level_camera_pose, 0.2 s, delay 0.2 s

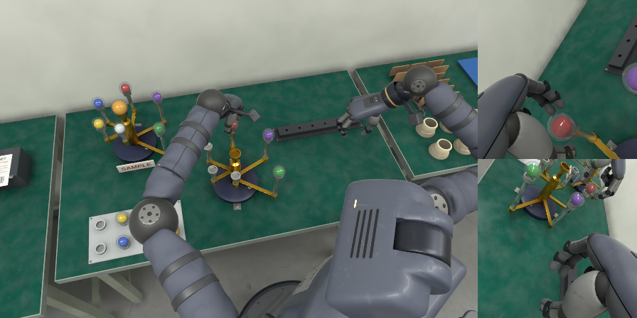R 339 805 600, 0 100 0, -100 0 5, 37, tips 15 21 124, 24 73 125, 6 73 125, -10 41 66, -22 39 59. L -14 826 644, 0 100 0, -31 -1 -95, 47, tips 15 -15 124, 24 -78 126, 6 -78 125, -10 -41 64, -22 -39 58. Base. Camera 1008, 1 85 53, 100 -1 0
R585701400500600500400500505037t500500500i500500500m500500500r500500500l500500500 L497707411500600500469499405047t500500500i500500500m500500500r500500500l500500500 B500500500

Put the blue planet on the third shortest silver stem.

Rt500501500 L496700411500600500469499405048t500499500r500500502l501500502
